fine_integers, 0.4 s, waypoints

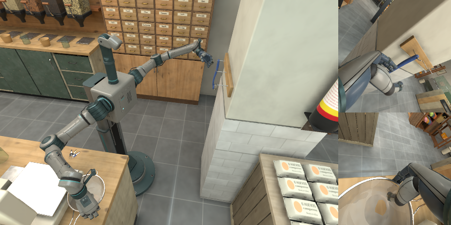R 332 -601 959, -23 14 -96, 88 -39 -27, 28, tips 15 26 122, 21 68 123, 4 69 123, -13 71 119, -28 71 107. L 521 503 1236, 22 -97 -8, -95 -23 23, 41, tips 15 -19 122, 21 -75 123, 4 -75 123, -13 -76 120, -27 -78 107. Camera 784 -766 1897, -29 67 -68, 91 42 2
33236,-60131,95857,-24291,-15668,1686,2800,1532,2551,12205,2083,6811,12329,439,6891,12313,-1262,7111,11896,-2761,7097,10741,52090,50310,123619,15149,-9494,11608,4066,1462,-1943,12188,2112,-7531,12273,423,-7488,12303,-1284,-7574,11987,-2721,-7754,10720

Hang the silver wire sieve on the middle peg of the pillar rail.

33241,-60130,95865,-24291,-15668,1686,1264,1536,3256,12213,2084,5893,12221,441,5898,12318,-1262,6448,11896,-2772,6174,10755,52094,50305,123618,15148,-9494,11607,4059,1468,-1951,12189,2106,-7573,12342,426,-7483,12306,-1281,-7578,11984,-2726,-7768,10708
